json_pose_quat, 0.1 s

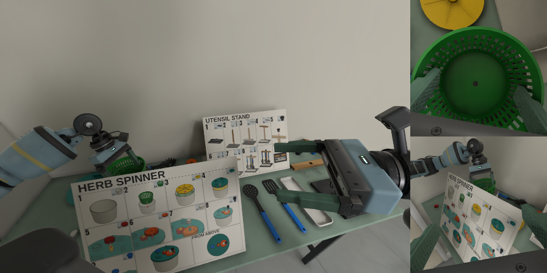R 426 -34 347, -2 96 -28, 100 3 5, 110. L 433 437 134, 4 -37 -93, -99 -11 0, 99. Base. Head 21 34. Camera 198 32 546, 77 30 -56, 36 -93 0
{"right": {"position": [0.426, -0.034, 0.347], "rotation": [0.417, -0.546, -0.584, -0.432], "gripper": 0.110}, "left": {"position": [0.433, 0.437, 0.134], "rotation": [0.128, 0.731, -0.655, 0.140], "gripper": 0.099}, "base": [0.000, 0.000, 0.000], "head": [0.373, 0.596]}

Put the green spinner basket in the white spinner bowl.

{"left": {"position": [0.433, 0.437, 0.096], "rotation": [0.128, 0.726, -0.661, 0.139], "gripper": 0.102}}
